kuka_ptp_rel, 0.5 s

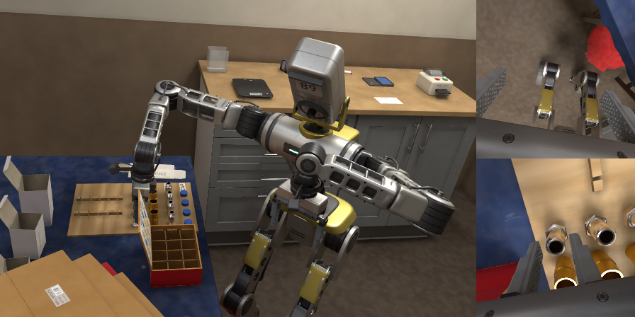R joints 110 73 -121 110 -95 76 -100, 411 -371 70, 9 -8 -99, -68 -73 0, 33. L joints 111 42 -85 110 -68 102 -109, 376 147 263, 0 0 -100, 0 -100 0, 110. Torso joints 362. Base. Camera 1248 521 995, -72 -47 -50, -59 80 11

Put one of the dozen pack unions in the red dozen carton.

R: PTP_REL {A1 -0.15, A2 -0.08, A3 -0.02, A4 -0.03, A5 -0.12, A6 -0.09, A7 0.57}
R: GRIP(0.0)
